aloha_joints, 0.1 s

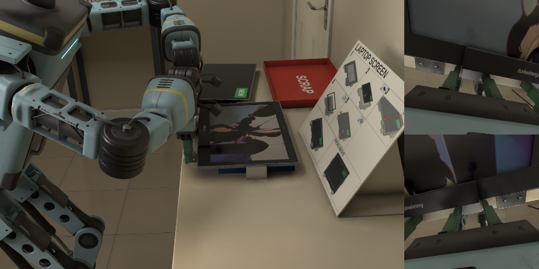R joints 96 28 -77 106 73 -97 75, 462 -97 15, 0 0 -100, 0 -100 0, 48. L joints 119 22 -106 103 89 -74 80, 464 62 14, 1 -1 -100, 0 -100 1, 50. Torso joints 406. Base. Camera 539 -1260 657, -3 89 -45, 100 1 -5
[2.082, 0.387, -1.849, 1.792, 1.547, -1.299, 1.403, 0.45, 1.667, 0.497, -1.344, 1.851, 1.270, -1.696, 1.302, 0.44, 0.406, 0.000, 0.000, 0.000]

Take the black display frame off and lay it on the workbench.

[2.107, 0.396, -1.829, 1.809, 1.574, -1.323, 1.405, 0.45, 1.712, 0.497, -1.345, 1.857, 1.314, -1.708, 1.266, 0.44, 0.406, 0.000, 0.000, 0.000]
